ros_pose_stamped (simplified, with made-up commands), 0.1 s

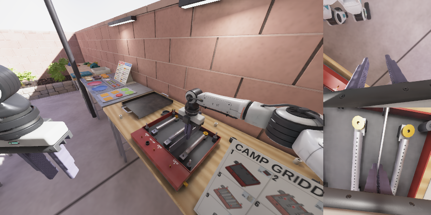R 596 -165 910, 0 0 -100, -77 -64 0, 3. L 330 270 1065, 0 0 -100, 0 100 0, 47. Base. Camera 160 -3 1379, 85 -3 -52, -3 -100 0
right_pose: {position: {x: 0.5963, y: -0.1647, z: 0.9104}, orientation: {x: 0.905, y: -0.426, z: -0.001, w: 0.002}}
right_gripper: {position: 0.0032}
left_pose: {position: {x: 0.3305, y: 0.2698, z: 1.0648}, orientation: {x: 0.000, y: 1.000, z: 0.001, w: 0.002}}
left_gripper: {position: 0.0465}
base: {forward: 0.0000, left: 0.0000, turn_left: 0.000}

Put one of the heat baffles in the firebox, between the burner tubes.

right_pose: {position: {x: 0.5963, y: -0.1641, z: 0.9054}, orientation: {x: 0.905, y: -0.426, z: -0.001, w: 0.002}}
right_gripper: {position: 0.0001}
left_pose: {position: {x: 0.3304, y: 0.2699, z: 1.0648}, orientation: {x: 0.000, y: 1.000, z: 0.002, w: 0.002}}
